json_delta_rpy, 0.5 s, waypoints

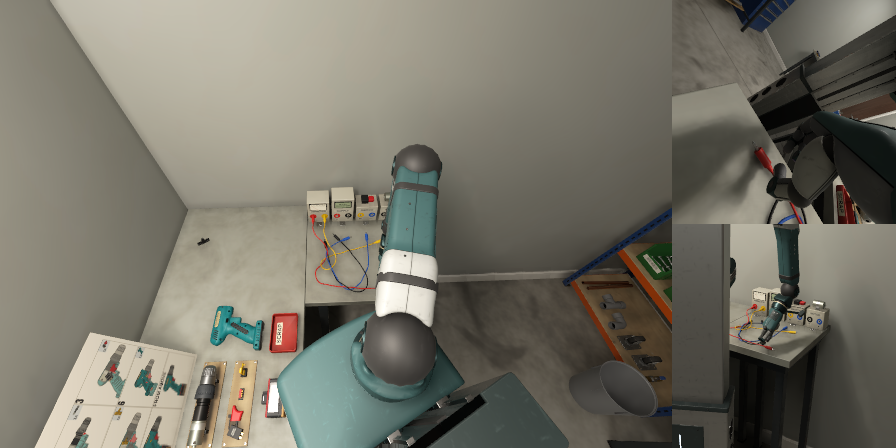R 297 -197 24, 6 29 -96, -94 34 5, 9, tips 17 29 106, 18 64 108, 6 43 74. Base. Camera 6 138 950, 53 -28 -80, -47 -88 0

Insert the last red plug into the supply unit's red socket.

{"arm": {"position": {"x": 2.9, "y": -11.0, "z": -26.8}, "rotation": {"roll": -1.5, "pitch": 0.4, "yaw": -2.7}, "thumb": {"thumb_x": 0.0, "thumb_y": -0.1, "thumb_z": 0.0}, "index": {"index_x": -0.2, "index_y": 0.2, "index_z": -0.1}, "middle": {"middle_x": 0.1, "middle_y": 0.2, "middle_z": -0.4}}}
